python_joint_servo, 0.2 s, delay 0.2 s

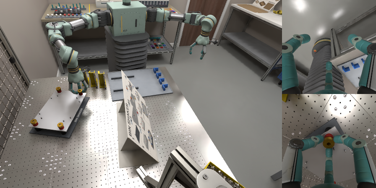R joints 94 64 -100 81 -118 101 168, 503 -483 90, -1 1 -100, 100 -7 -1, 28, tips 0 -23 146, 18 10 145, -19 11 146. L joints 88 63 -74 93 -138 131 -31, 487 424 179, 0 1 -100, 97 -23 0, 94, tips 0 55 146, 47 -27 147, -47 -27 147. Torso joints 325. Base. Camera 1299 -460 767, -65 33 -69, 40 91 6
right.servo_j([1.643, 1.119, -1.748, 1.405, -2.060, 1.765, 2.940])
right.gripper.move(0.028)
right.move_thumb(0.000, -0.023, 0.146)
right.move_index(0.018, 0.010, 0.145)
right.move_middle(-0.019, 0.011, 0.146)
left.servo_j([1.534, 1.101, -1.295, 1.618, -2.413, 2.279, -0.545])
left.gripper.move(0.094)
left.move_thumb(0.000, 0.055, 0.146)
left.move_index(0.047, -0.027, 0.147)
left.move_middle(-0.047, -0.027, 0.147)
torso.move(0.325)
base.move(0.000, 0.000, 0.000)

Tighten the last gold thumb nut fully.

right.servo_j([1.656, 1.116, -1.768, 1.405, -2.051, 1.758, 2.737])
right.gripper.move(0.034)
right.move_thumb(0.000, -0.026, 0.147)
right.move_index(0.021, 0.012, 0.146)
right.move_middle(-0.021, 0.012, 0.146)
left.gripper.move(0.093)
left.move_index(0.048, -0.028, 0.147)
left.move_middle(-0.047, -0.027, 0.146)
